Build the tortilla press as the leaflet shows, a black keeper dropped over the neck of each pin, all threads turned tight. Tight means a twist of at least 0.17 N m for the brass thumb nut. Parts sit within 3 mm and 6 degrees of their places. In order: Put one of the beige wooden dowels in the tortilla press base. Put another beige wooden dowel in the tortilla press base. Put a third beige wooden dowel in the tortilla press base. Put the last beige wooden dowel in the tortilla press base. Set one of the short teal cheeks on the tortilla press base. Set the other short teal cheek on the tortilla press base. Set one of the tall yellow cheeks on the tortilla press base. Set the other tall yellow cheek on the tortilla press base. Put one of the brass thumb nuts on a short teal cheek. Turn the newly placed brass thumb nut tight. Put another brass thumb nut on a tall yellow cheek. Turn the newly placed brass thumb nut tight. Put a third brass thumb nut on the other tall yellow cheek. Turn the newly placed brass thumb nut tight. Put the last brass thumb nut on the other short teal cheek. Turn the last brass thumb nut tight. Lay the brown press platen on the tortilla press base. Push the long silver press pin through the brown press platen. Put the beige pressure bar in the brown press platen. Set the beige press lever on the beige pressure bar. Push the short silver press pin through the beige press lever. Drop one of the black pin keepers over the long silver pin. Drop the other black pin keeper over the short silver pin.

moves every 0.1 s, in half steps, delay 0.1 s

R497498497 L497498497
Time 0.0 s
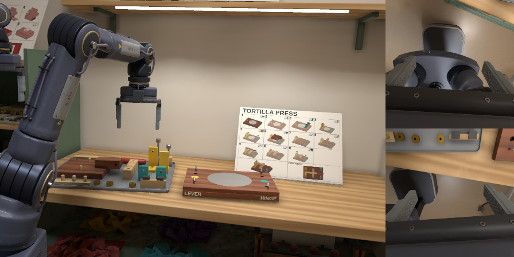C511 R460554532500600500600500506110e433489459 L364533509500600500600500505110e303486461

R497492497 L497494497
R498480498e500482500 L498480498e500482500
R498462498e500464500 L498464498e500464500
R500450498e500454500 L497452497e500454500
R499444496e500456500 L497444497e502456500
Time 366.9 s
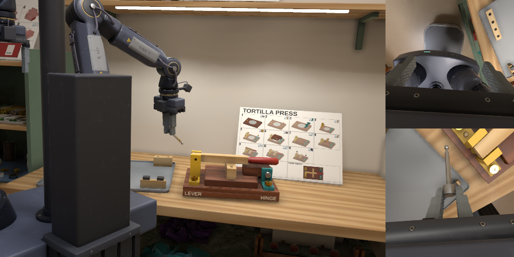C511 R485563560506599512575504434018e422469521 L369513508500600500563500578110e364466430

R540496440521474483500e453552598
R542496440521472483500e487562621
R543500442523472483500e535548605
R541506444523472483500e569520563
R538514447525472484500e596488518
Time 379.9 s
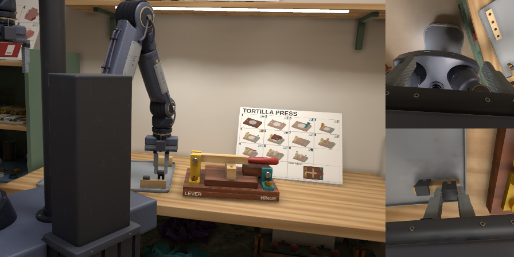C511 R479595554500600500600500497023e457469520 L369513508500600500563500578110e364466430

R557416506500502500500
R562412505
R564410505
R569412508
R572420509500502500500
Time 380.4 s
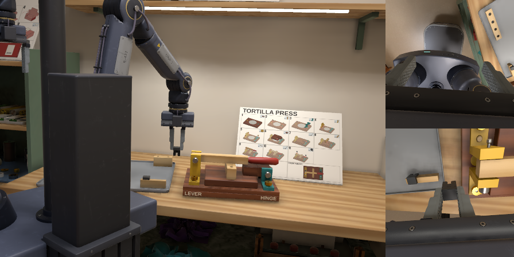C511 R493573556500600500600500496023e451466510 L369513508500600500563500578110e364466430

R584438509
R598460510
R605482514
R609494514
R609498514
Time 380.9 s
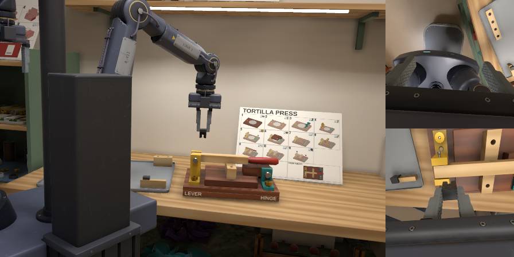C511 R517559559500600500600501495023e457469520 L369513508500600500563500578110e364466430

R611500513500502498500e567546565
R609508512
R606518510502502500500
R605532512
R599542512
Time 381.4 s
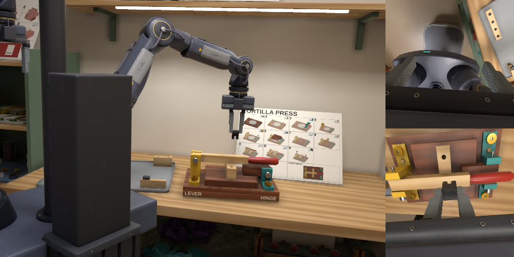C511 R546560563499600500600501494023e475482537 L369513508500600500563500578110e364465430

R592550511
R588552512502502498500
R567552508
R536550505
R513534501
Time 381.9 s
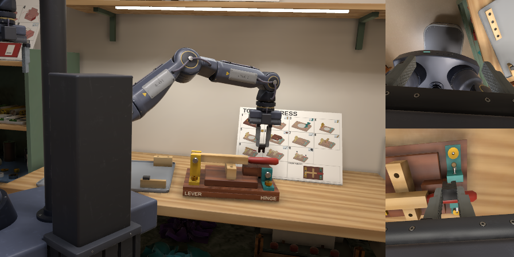C511 R570574566499600500600501493023e496504543 L369513508500600500563500578110e364465430

R502512500
hold
hold
R498510500498500500500
R497520503
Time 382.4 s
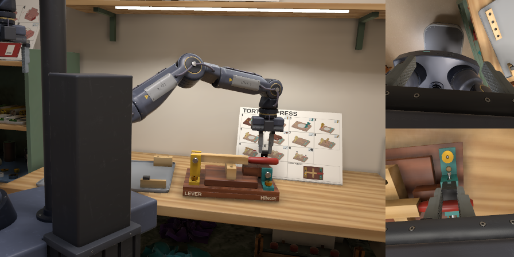C511 R572578567500600501600500493023e498507543 L369513508500600500563500578110e364465430

R497520503
R498516498
R499514496
R500512498
R500512498
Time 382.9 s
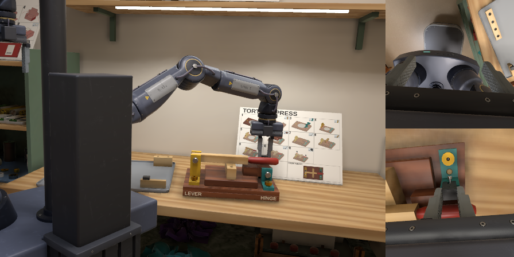C511 R572583567500600500600500493023e498508544 L369513508500600500563500578110e364465430

R498514498
R498514498
R498514498
R499508496
hold
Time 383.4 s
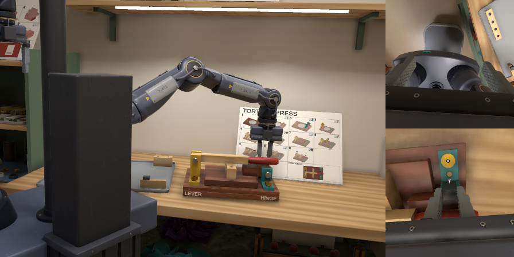C511 R571587567500600500600500493023e499510544 L369513508500600500563500578110e364465430

hold
hold
R500502498500500500511
hold
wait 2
R500500498
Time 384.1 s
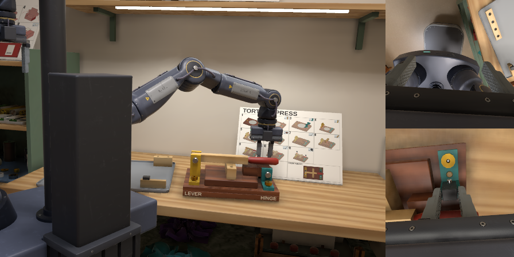C511 R572587567500600500600500493033e499510544 L369513508500600500563500578110e364465430

hold
R497494497500500500510
R489474496
R476454495
R443450492
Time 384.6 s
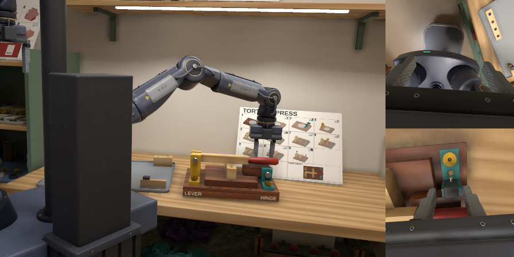C511 R570584567500600500600500493044e498508544 L369513508500600500563500578110e364466430

R410460489
R391464486
R392470484
R393476486498498500500
R390482484
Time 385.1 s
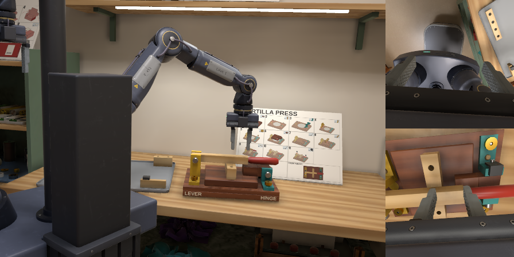C511 R546575564500600500600500493044e479487541 L369513508500600500563500578110e364465430

R388490485
R388496485
R388498485
R388498485500498502500
R388500485
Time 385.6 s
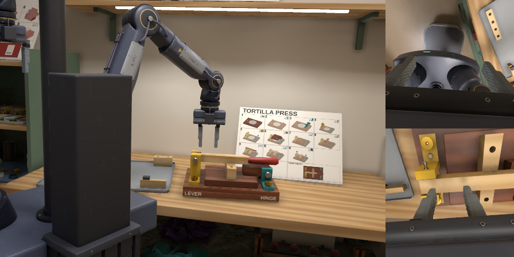C511 R516573560501600500600499494044e462472527 L369513508500600500563500578110e364465430

R390504484
R392514484
R393524486
R397536487500498500500
R401546486
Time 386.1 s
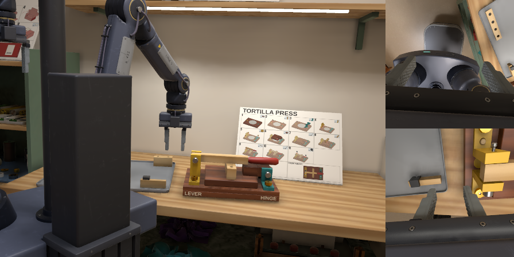C511 R487577557500600500600500495044e453466511 L369513508500600500563500578110e364465430

R403550486
R411548486
R439548491
R470546494
R489528496
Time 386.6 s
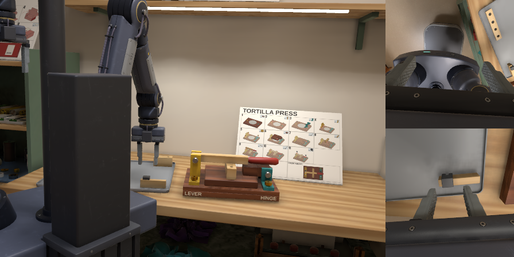C511 R466591554501600500600499496044e454466512 L369513508500600500563500578110e364465430

R498508498500498502500
hold
hold
R501518496
R501538496
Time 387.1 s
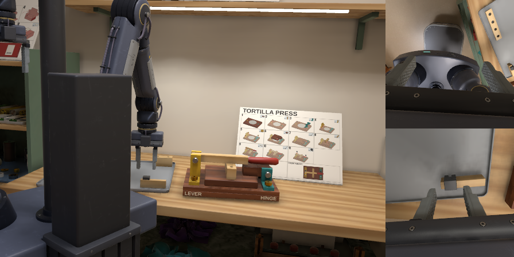C511 R465594554500600500600500497044e456467515 L369513508500600500563500578110e364465430

R502542498
R502536498
R499520496
hold
hold
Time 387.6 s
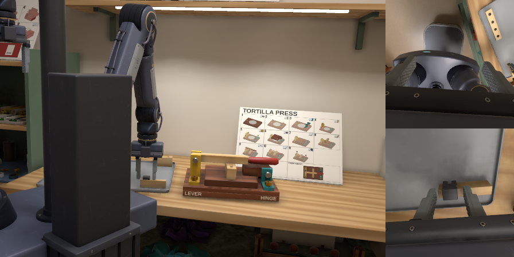C511 R465603554500600500600500497044e459471526 L369513508500600500563500578110e364465430

R500498498502500500460
R502498498500500500460
R502498498500500500460
hold
R500498498500500500470
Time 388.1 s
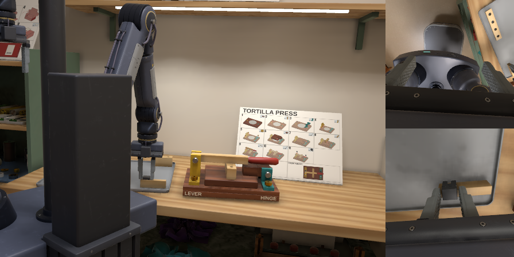C511 R466602554500600500600500497024e459471526 L369513508500600500563500578110e364465430

hold
R500496498
R500478498
R500456500
R508448510
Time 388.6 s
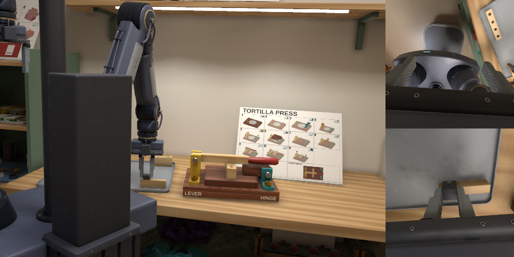C511 R466600554500600500600500497023e459470524 L369513508500600500563500578110e364465430

R520450526
R535454548500502500500
R548454563
R555454566500502500500
R562452558
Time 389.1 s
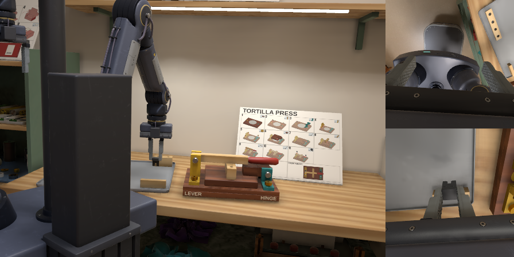C511 R474587566500600500600500496023e457468517 L369513508500600500563500578110e364465430

R572448542502502500500
R580448522
R584450501500502500500
R586450482500502498500
R586454473500502498500
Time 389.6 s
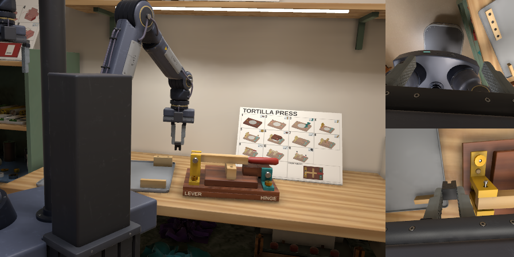C511 R494573573499600500600501494023e458469521 L369513508500600500563500578110e364465430

R578460471500502500500
R555488478500502500500
R530514486
R509518494
R501506496
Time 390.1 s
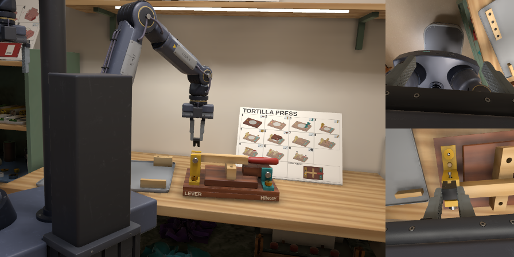C511 R509570568500600500600500493023e459470523 L369513508500600500563500578110e364465430

hold
hold
R500508502
R501518504
R500520502
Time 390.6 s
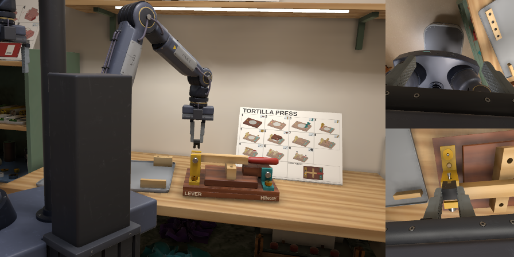C511 R509571568500600500600500493023e459470524 L369513508500600500563500578110e364465430

R500514498
R499512496
R499512496
R499512496
R500514498
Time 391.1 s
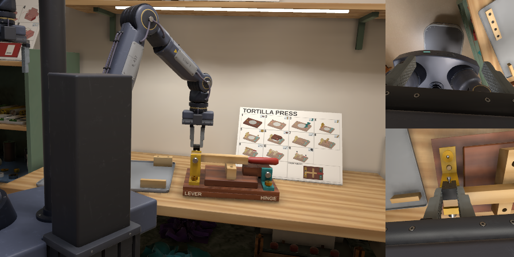C511 R509576568500600500600500493023e461472527 L369513508500600500563500578110e364465430

R500514498
R499514496
R501508496
R502502498
hold
hold
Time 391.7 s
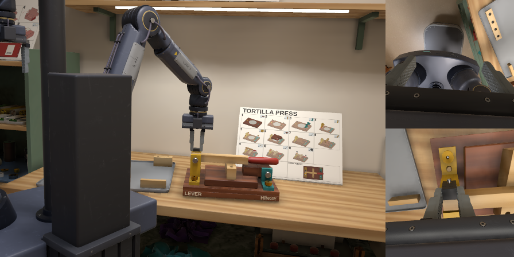C511 R509579568500600500600500493023e462472528 L369513508500600500563500578110e364465430

hold
R500500498500500500511
hold
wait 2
R500494498502500500536
R498476498
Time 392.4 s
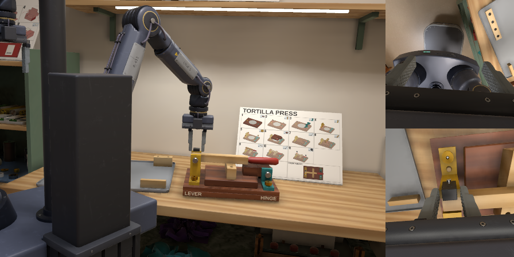C511 R509579568500600500600500493034e462473529 L369513508500600500563500578110e364466430

R491454504500498500500
R470440521500490500500
R448438536500480500500
R439438542500478500500
R438440544500478500500
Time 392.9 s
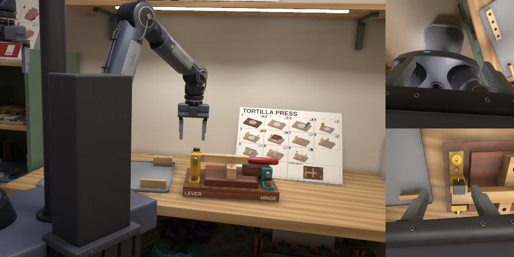C511 R503568573500600500600500500070e458469522 L369513508500600500563500578110e364465430

R440442544500478500500
R441444541500478500500
R451454531500482500500
R464466522500488500500
R482482510500494502500
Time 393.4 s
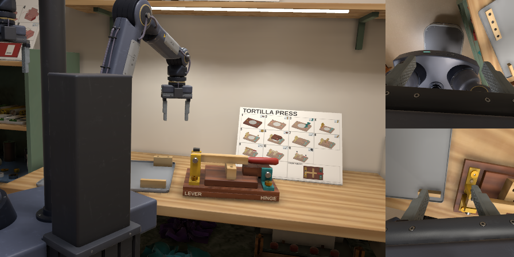C511 R488553584501600500598499520070e457468517 L369513508500600500563500578110e364465430

hold
R500498498
R500498498500500500500
hold
hold
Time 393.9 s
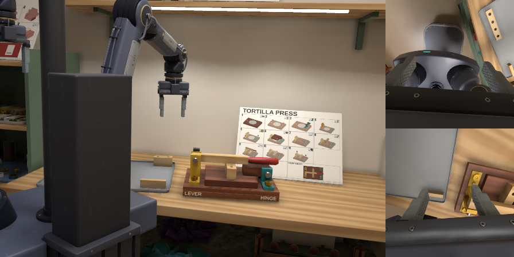C511 R486551586500600500597500522070e457468517 L369513508500600500563500578110e364465430

hold
hold
hold
hold
hold
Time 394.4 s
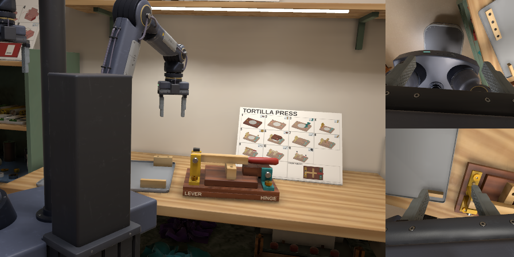C511 R485551586500600500597500522070e457468517 L369513508500600500563500578110e364465430

done
